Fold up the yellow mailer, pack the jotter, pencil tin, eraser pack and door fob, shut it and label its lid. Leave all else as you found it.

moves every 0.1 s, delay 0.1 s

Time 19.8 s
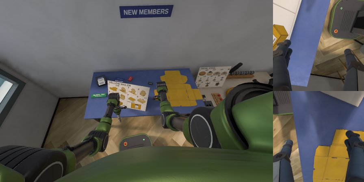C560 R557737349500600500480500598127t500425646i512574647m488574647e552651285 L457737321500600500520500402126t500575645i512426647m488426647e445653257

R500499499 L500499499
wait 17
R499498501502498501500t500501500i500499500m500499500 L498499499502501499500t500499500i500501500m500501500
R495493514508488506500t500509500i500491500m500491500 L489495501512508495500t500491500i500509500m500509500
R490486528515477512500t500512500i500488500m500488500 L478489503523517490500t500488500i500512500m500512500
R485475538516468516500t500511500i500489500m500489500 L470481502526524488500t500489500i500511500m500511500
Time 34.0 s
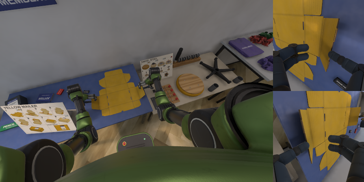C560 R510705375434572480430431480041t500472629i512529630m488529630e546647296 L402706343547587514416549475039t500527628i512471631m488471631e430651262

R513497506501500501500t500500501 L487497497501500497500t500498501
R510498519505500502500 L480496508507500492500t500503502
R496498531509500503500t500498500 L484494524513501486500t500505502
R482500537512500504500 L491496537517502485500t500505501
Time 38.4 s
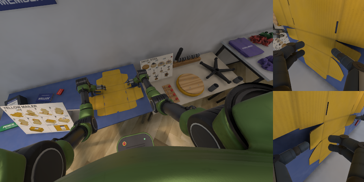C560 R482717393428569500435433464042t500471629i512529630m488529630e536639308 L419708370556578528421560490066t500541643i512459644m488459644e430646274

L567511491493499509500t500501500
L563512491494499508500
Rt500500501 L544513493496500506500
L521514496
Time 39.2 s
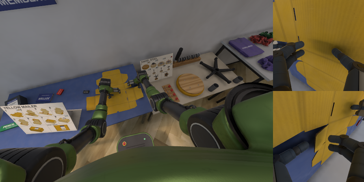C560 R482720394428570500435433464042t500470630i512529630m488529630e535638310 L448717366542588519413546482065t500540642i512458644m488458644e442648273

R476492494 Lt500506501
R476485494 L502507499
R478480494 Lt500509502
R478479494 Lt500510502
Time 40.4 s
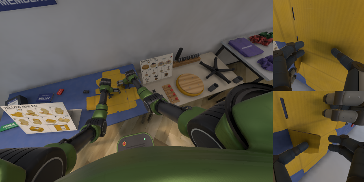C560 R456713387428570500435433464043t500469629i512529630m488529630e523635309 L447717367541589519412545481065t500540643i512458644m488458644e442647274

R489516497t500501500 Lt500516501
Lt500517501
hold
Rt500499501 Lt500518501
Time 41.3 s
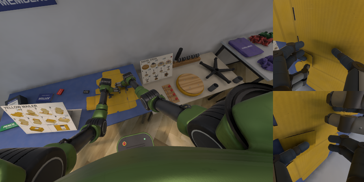C560 R454716387428570500435433464042t500471629i512529630m488529630e523635309 L448717367541589519413545481066t500541643i512458644m488458644e442647274

R528467507
R529467508 Lt500520500
R526468507t500500499 L501510498t500521499
R522477506 L506510500
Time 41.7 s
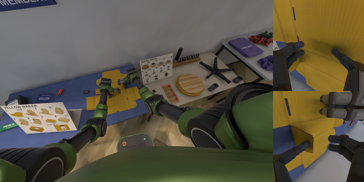C560 R462705389428570500435433464043t500469630i512529630m488529630e528639306 L447717367541589519413545481067t500542643i512458644m488458644e442647275

R519488505 L513510502t500521499
R519497505 L521510504
R522501507 L527511505t500516500
R524501508 L532512507t500510501
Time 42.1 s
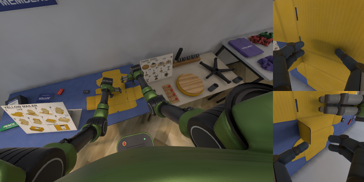C560 R471699392428570500435433464043t500469629i512529630m488529630e533641306 L452716369539590519412543480080t500555642i512458644m488458644e444646277

R525501508 L534514507t500501502
R522501507 L533515506t500491504
R519500501499501500500 L528515503t500483505
R514496477494504499500 L520515500t500477505
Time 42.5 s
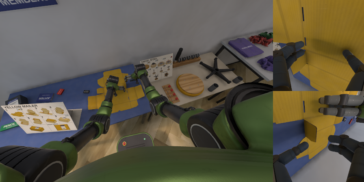C560 R479699393428570500435433464043t500469629i512529630m488529630e535641306 L460715371536591519410540480094t500568640i512458644m488458644e447645280

R509492450488508499500 Lt500474504
R505493430483511499500 L504514496t500476503
R501496427483511499500 L499512495t500483501
R500499448488507500500 Lt500490501
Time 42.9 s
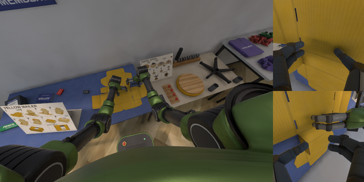C560 R483697376429570498431430481043t500469629i512529630m488529630e540649290 L464717371539590519411542481065t500539644i512458644m488458644e448645279

R500500474494503500500 L500507496t500497501
Lt500503501
R500501499499500500500 Lt500507501
Lt500509501
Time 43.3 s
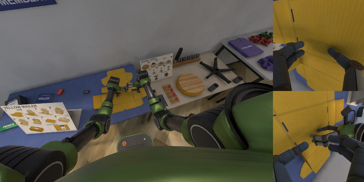C560 R483697366429570496430429490043t500469629i512529630m488529630e541651286 L463718371541589519412545482057t500531644i512458644m488458644e447645279

R499501495499501500500 Lt500512501
R496507473494504499500 Lt500513501
R493514448488508497500 Lt500515500
R490522433485510496500 Lt500516500
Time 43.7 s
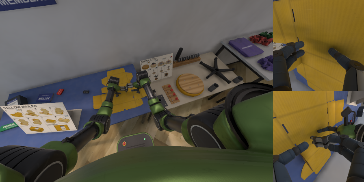C560 R482699361429570495430429495043t500469629i512529630m488529630e542652281 L463717371542589519413545482059t500534643i512458644m488458644e447645278

R487527430484511495500 Lt500518500
R485532431485510494500 Lt500519501
R485534434486509493500 Lt500520501
R487530445489507494500 Lt500521500
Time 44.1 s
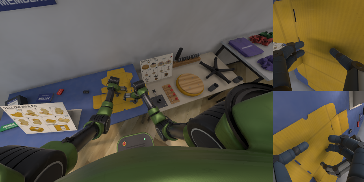C560 R477709336433574491426435518043t500469629i512529630m488529630e545655268 L464717371543588520413546482062t500536642i512458644m488458644e447645279

R490524458492505495500 Lt500522500
R494514476 Lt500522500
Lt500523500
Lt500523500
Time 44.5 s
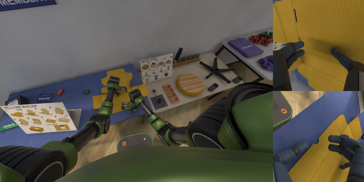C560 R474716322437576488424441528043t500469629i512529630m488529630e546655265 L464717371543588520413546482064t500539642i512458644m488458644e447645279

Lt500523500
Lt500524500
hold
Lt500524499
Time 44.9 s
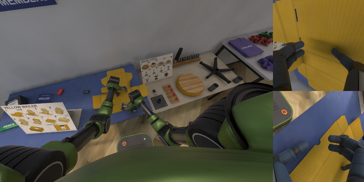C560 R474717322437576488424441528043t500469629i512529630m488529630e546655265 L464717372542589519413545482067t500541643i512458644m488458644e447645279

R498500500 Lt500524499
Lt500524499
hold
Lt500524498
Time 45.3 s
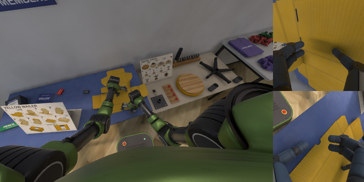C560 R474717322437576488424441528043t500469629i512529630m488529630e546655265 L464716372542589519413545482068t500542643i512458644m488458644e447645280

hold
hold
R495507504500499500500
R492513508
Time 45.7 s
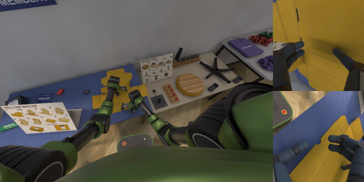C560 R474717323437576488424441528043t500469629i512529630m488529630e546655265 L464716372542589520413545482070t500544643i512458644m488458644e447645280

R492515510 Lt500522499
R494512509
R496506509 Lt500521499
R497503509
